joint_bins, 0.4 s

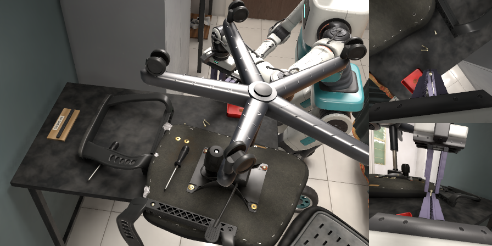R joints 29 0 -70 82 -36 -5 -117, 436 287 828, 44 90 1, 90 -44 0, 4. L joints 86 60 -82 108 89 -94 112, 438 292 856, 0 -1 -100, 90 -44 1, 21. Torso joints 275. Base. Camera 338 1448 1845, 13 -69 -72, -98 -21 2

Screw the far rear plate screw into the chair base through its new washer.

128 128 128 128 128 128 128 0 128 128 128 127 128 128 128 13 128 128 128 128
